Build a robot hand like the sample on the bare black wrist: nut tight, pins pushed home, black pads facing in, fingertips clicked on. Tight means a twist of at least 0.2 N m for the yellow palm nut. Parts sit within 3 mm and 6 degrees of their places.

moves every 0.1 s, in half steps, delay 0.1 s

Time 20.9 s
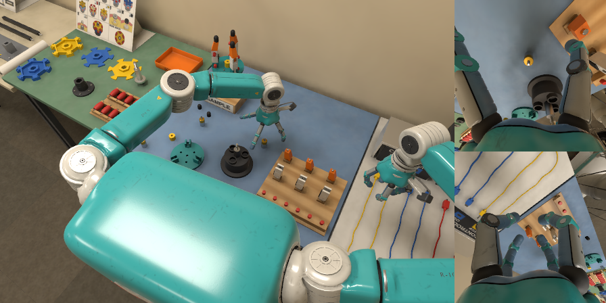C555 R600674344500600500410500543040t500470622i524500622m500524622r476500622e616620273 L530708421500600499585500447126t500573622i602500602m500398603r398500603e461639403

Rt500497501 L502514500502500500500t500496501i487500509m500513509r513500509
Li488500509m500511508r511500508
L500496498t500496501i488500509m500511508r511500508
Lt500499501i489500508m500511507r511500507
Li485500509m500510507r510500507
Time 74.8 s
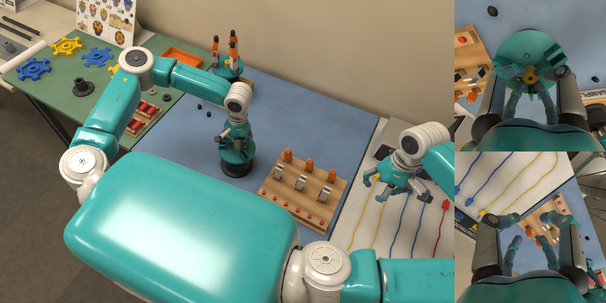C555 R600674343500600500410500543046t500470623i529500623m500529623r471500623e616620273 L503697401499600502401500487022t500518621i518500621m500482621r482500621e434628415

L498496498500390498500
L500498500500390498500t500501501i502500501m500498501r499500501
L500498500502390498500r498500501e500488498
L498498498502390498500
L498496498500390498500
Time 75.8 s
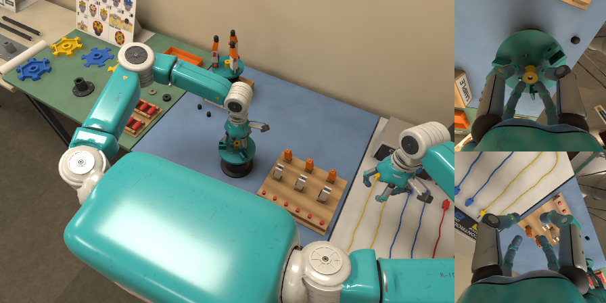C555 R600674343500600500410500543046t500470623i529500623m500529623r471500623e616620273 L503696401499600502557502418026t500520622i520500622m500480622r480500623e435624414

L500498500502390498500m500498501
L500496498502390498500r499500500
L500496498502390498500t500501500m500499500
L498496498502390498500e502486496
L498496498502390498500
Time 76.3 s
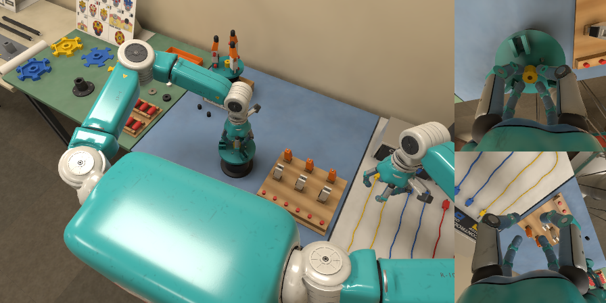C555 R600674343500600500410500543046t500470623i529500623m500529623r471500623e616620273 L503696402499600502600501507030t500522623i522500623m500478623r478500623e436622414

L500496498500390498500
L498498500500390498500
L498496500502392498500e503480494
L500496498502392498500
L500496498502390498500
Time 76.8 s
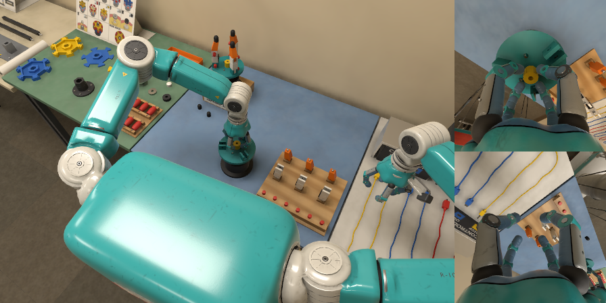C555 R600674343500600500410500543046t500470623i529500623m500529623r471500623e616620273 L503696402499600502545499589031t500522623i522500623m500478623r478500623e436618412

L500496498502390498500
L498498498500390498500
L500496498500390498500
L498496500502390498500
L500498500502398498500t500496500i495500500m500504500r504500500e507480491
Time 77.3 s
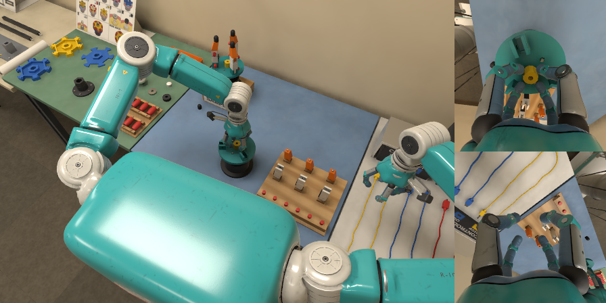C555 R600674343500600500410500543046t500470623i529500623m500529623r471500623e616620273 L503696401499600502447498585031t500522623i522500623m500478623r478500623e438614411

L498504498500436498500t500495500m500505500r505500500
L498508498t500495500r505500500
L498504500500496500500t500497499i494500498m500505498r505500498
L500500500500506500500t500491496i486500494m500513494r513500494
L500498498500546502500t500495497i490500495m500509496r509500496
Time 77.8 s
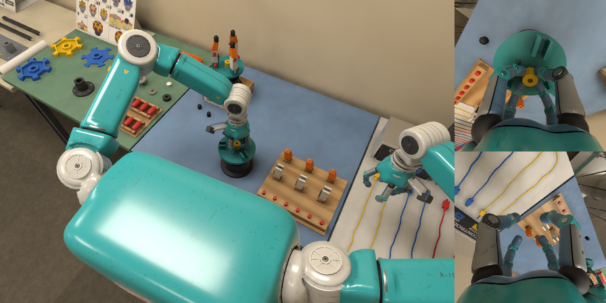C555 R600674343500600500410500543046t500470623i529500623m500529623r471500623e616620273 L503698401499600502413499549023t500518623i518500623m500481623r482500623e439612410

L500496498500590502500t500495497m500509496r509500496
L500496500498608502500i491500495r509500496
L500496498498610502500t500493497i489500494m500510495r511500495
L500496498500612502500t500492496i486500493m500513494r513500494
L498496498500612500500t500491496i485500492m500515493r515500493e498510504
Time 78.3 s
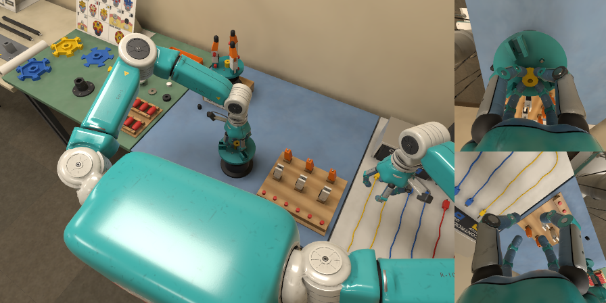C555 R600674343500600500410500543046t500470623i529500623m500529623r471500623e616620273 L503698402499600502470498595020t500516622i516500622m500483622r483500622e438616411

L498496498500610502500i484500492
L500496498500610502500t500490496
L500496498498612502500r515500492
L498496498498612502500
L498496498500612502500t500492495i485500492m500514493r514500493
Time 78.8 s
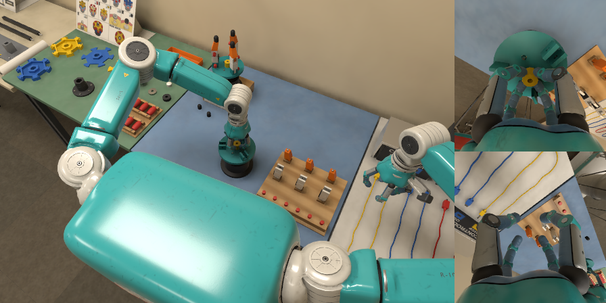C555 R600674343500600500410500543046t500470623i529500623m500529623r471500623e616620273 L503698402499600502568499574019t500516622i516500622m500484622r484500622e437620413

L498496498500612502500t500492496i486500493m500513494r513500494
L498496498500612502500t500493496i487500493m500512494r512500494e498506502
L498496498500610502500t500492496i486500493m500513494r513500494
L498496498500610502500m500514493r514500493
L498496498498612502500t500491496i485500492
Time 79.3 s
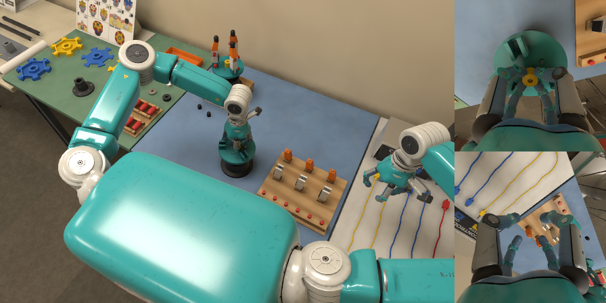C555 R600674343500600500410500543046t500470623i529500623m500529623r471500623e616620273 L503698402499600502598501479019t500516622i516500622m500484622r484500622e436623414

L498496498498612502500
L498496498500610502500e502504500
L498496498500610502500
L498496498500612502500
L498496500500612502500
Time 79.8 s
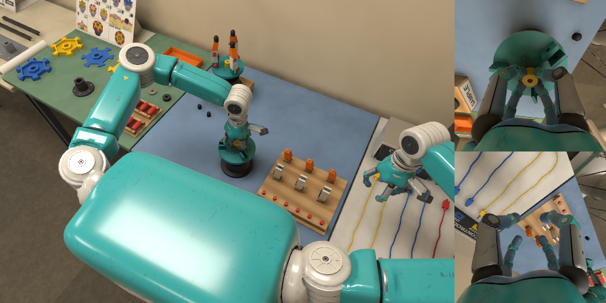C555 R600675343500600500410500543046t500470623i529500623m500529623r471500623e616620273 L503698401499600502531502405019t500516622i516500622m500483622r484500622e435625414

L498496500500612502500t500492496i486500493m500513493r513500494
L498496500500612502500
L500496500500610502500
L500496500500610502500m500513494e500500500
L500496500500612502500
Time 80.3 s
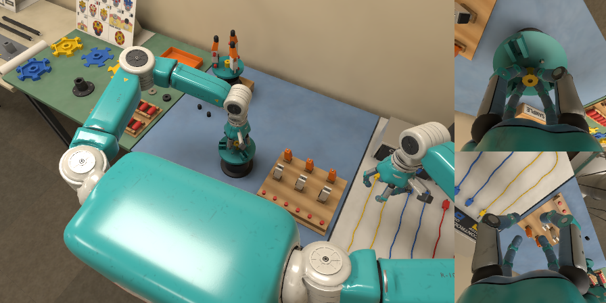C555 R600674343500600500410500543046t500470623i529500623m500529623r471500623e616620273 L503698401499600502433501426019t500516622i516500622m500484622r484500622e434628415

L500496500500612502500
L500496500500604502500i487501493r513501494
L500496498500564502500
L500496498500522502500
L500496498500504500500
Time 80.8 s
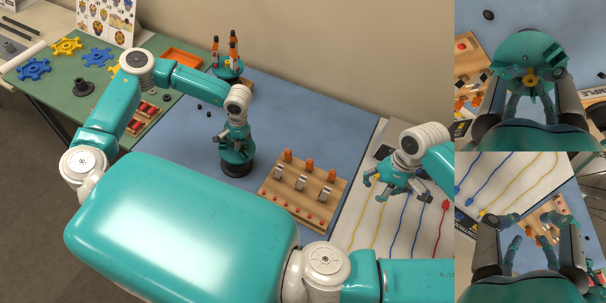C555 R600674343500600500410500543046t500470623i529500623m500529623r471500623e616620273 L503699402499600502400499504019t500516622i516500622m500483622r484500622e434629415

hold
Lt500494498i490501496m500509496r509501496
L500494498t500498499i497500499m500503499r503500499
L500492500t500501500i501500500m500499500r499500500
L500488498500494500500t500502500i502500500m500498500r498500500
L500486498500482500500t500503500i503500500m500497500r497500500
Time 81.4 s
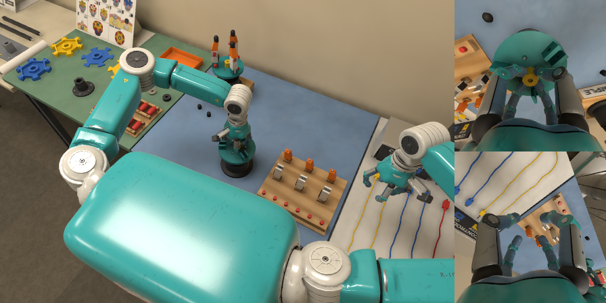C555 R600674343500600500410500543046t500470623i529500623m500529623r471500623e616620273 L503698402499600502400499508021t500517623i517500623m500482623r483500623e434629415

L500488498500446498500
L498494500500410498500m500498500r498500500
L498496500500394498500t500502500i502500500m500498500r498500500e500486498
L498496498502390498500t500502500i502500500r498500500
L498496498502390498500i502500500m500498500
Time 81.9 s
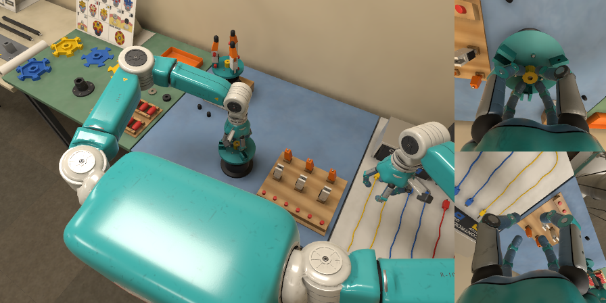C555 R600674343500600500410500543046t500470623i529500623m500529623r471500623e616620273 L503697402500600502413500451027t500520623i520500623m500480623r479500623e434627415

L500498498500390498500
L500496500500390498500i501500500
L500496498502390498500t500501500
L498496498502390498500
L498498498500390498500e500490498
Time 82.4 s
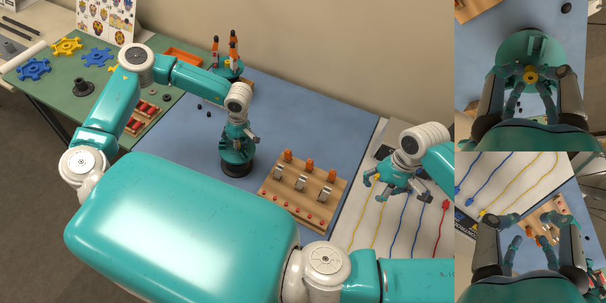C555 R600674343500600500410500543046t500470623i529500623m500529623r471500623e616620273 L503697402499600502498502400031t500522623i522500623m500478623r478500623e435625414

L498496500500390498500
L500496500502390498500
L500496498502390498500
L498496498500390498500e504488496
L498496498500390498500
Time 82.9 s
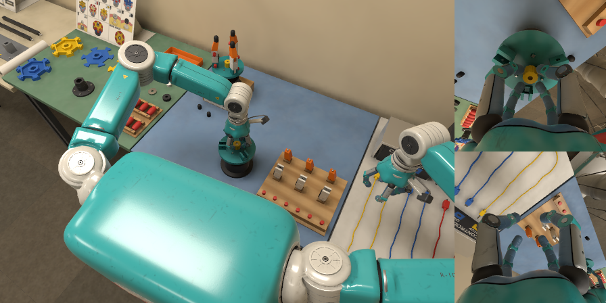C555 R600674343500600500410500543046t500470623i529500623m500529623r471500623e616620273 L503697402499600502585502447032t500523623i522500623m500478623r478500623e436623414

L500496500502390498500
L500496498502390498500
L498496498502390498500
L498498498502390498500e505482494
L500496500502390498500
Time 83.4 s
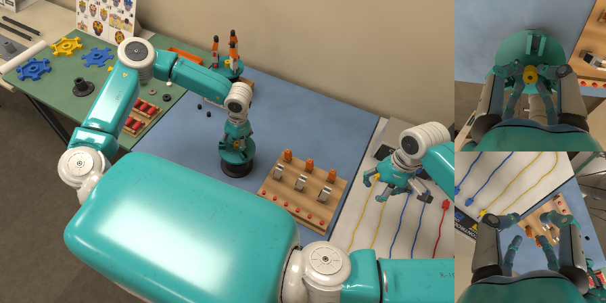C555 R600674343500600500410500543046t500470623i529500623m500529623r471500623e616620273 L503697401499600502589500546032t500523623i522500623m500478623r478500623e436620413

L500496500500390498500
L500496498500390496500
L498496498502388498500
L498496498502388498500
L500496498500390498500e509480491
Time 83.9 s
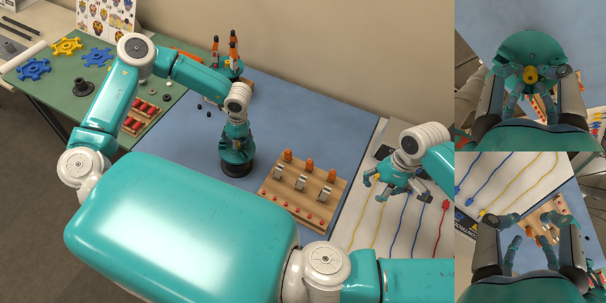C555 R600675343500600500410500543046t500470623i529500623m500529623r471500623e616620273 L503697402499600502516498599032t500523623i522500623m500478623r478500623e437615411

L498498498500390498500
L498496500502390498500
L500498500502398498500t500497500i496500500m500503500r504500500
L500502500500436500500t500496500m500504500r505500500
L498508498i495500500
